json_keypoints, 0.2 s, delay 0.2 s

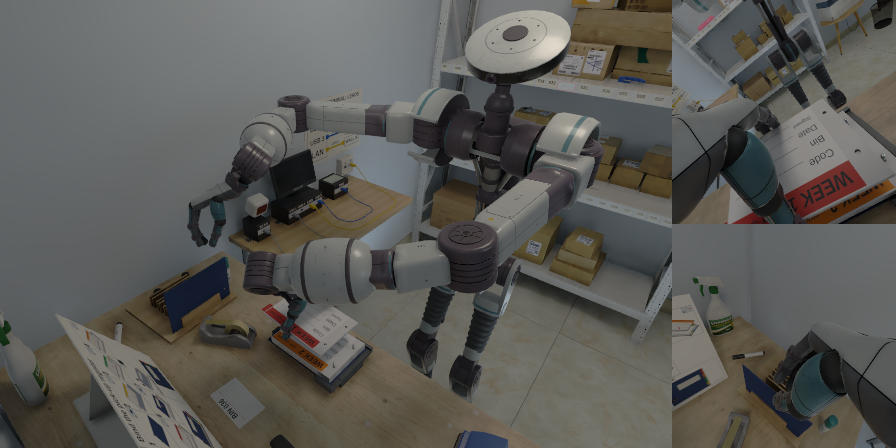R 705 -467 275, 31 20 -93, 47 -88 -3, 11, tips 21 42 153, 33 73 155, 9 74 154. L 610 -172 112, -4 -3 -100, 100 2 -4, 119, tips 21 23 146, 30 -140 148, 6 -140 150. Base. Camera 1176 430 916, -63 -57 -52, -67 74 1
{"right": {"points": [668.2, -490.9, 386.3, 697.9, -453.3, 275.1, 712.4, -480.9, 274.0], "thumb": [21.1, 42.0, 153.4], "index": [33.4, 73.4, 154.6], "middle": [9.2, 73.9, 154.3]}, "left": {"points": [615.1, -168.3, 231.5, 679.4, -171.0, 108.7, 540.6, -173.3, 114.7], "thumb": [21.4, 23.3, 145.6], "index": [30.1, -140.2, 147.7], "middle": [6.0, -139.8, 149.6]}, "base": [0.0, 0.0, 0.000]}

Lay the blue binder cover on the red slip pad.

{"right": {"points": [658.2, -505.6, 338.0, 694.8, -484.7, 224.5, 698.9, -515.3, 224.4], "thumb": [21.2, 41.7, 153.2], "index": [33.4, 73.6, 154.7], "middle": [9.2, 74.1, 154.3]}, "left": {"points": [615.7, -169.8, 202.4, 679.5, -169.9, 79.2, 540.7, -173.4, 85.8], "thumb": [20.0, 12.3, 148.6], "index": [29.1, -127.9, 152.6], "middle": [6.0, -133.2, 150.7]}, "base": [0.1, 0.0, 0.000]}
